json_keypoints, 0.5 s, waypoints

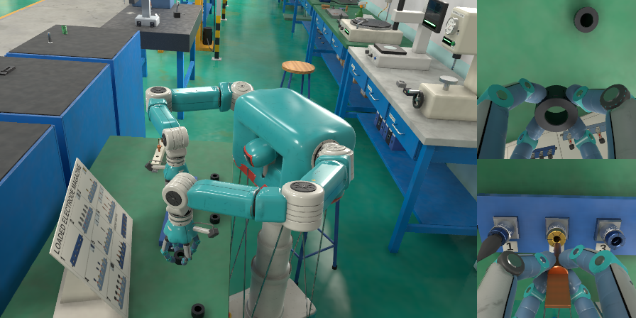R 401 -60 125, -1 1 -100, -96 -28 0, 11, tips 0 -11 123, 12 0 122, 0 14 122, -12 0 123. L 513 239 154, 0 -1 -100, 0 100 -1, 29, tips 0 21 123, 21 0 122, 0 -22 123, -21 0 123. Base. Camera 820 982 936, -46 -73 -51, -87 50 7
{"right": {"points": [402.3, -62.0, 244.8, 416.2, -56.2, 124.8, 386.7, -64.7, 124.9], "thumb": [0.0, -10.5, 122.5], "index": [12.1, 0.0, 121.9], "middle": [0.0, 13.5, 122.5], "ring": [-12.0, 0.0, 122.7]}, "left": {"points": [512.9, 239.6, 274.4, 512.8, 263.1, 154.2, 513.0, 214.0, 154.6], "thumb": [0.0, 20.6, 122.9], "index": [21.3, 0.0, 122.0], "middle": [0.0, -21.9, 122.8], "ring": [-21.3, 0.0, 123.0]}, "base": [0.0, 0.0, 0.000]}

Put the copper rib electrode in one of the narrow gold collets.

{"right": {"points": [403.1, -60.6, 236.8, 411.7, -56.1, 116.7, 392.6, -62.0, 116.8], "thumb": [0.0, 8.8, 109.6], "index": [-14.2, 0.0, 103.1], "middle": [0.0, -15.4, 102.0], "ring": [16.9, 0.0, 101.7]}, "left": {"points": [512.7, 239.5, 274.7, 512.7, 255.7, 154.5, 512.8, 221.3, 154.8], "thumb": [-1.0, 1.6, 112.9], "index": [-0.7, 0.0, 110.1], "middle": [-6.0, 5.1, 108.8], "ring": [7.6, -1.0, 106.0]}}
